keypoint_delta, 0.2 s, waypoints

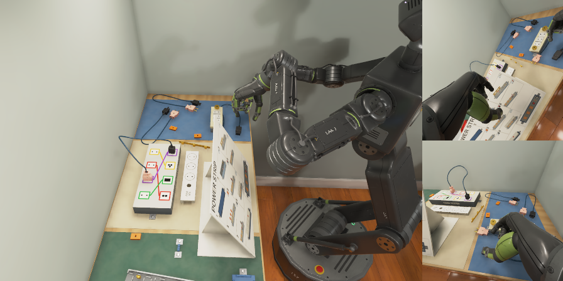R 141 842 1069, -12 80 -59, -98 0 20, 23, tips 15 20 125, 15 74 125, 6 44 74, -10 40 66, -21 39 59. L 124 645 789, -1 97 -24, 90 -9 -42, 29, tips 15 -16 124, 15 -78 125, 6 -44 74, -9 -41 66, -21 -39 59. Base. Camera 1768, 0 70 72, 100 -1 0

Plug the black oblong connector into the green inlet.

R501546501495499499503498496t500500500i500499500m500500500r500500500l500501499 L500500500496501502504500498t500500500i500501500m500500500r500500500l500500500 B500500500
